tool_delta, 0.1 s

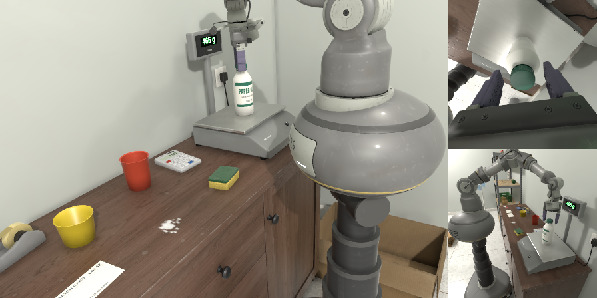R 39 235 1311, 0 100 -1, -10 1 100, 70. Camera 525, -3 39 92, 100 9 0

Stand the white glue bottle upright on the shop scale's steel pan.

R498498466500500500500
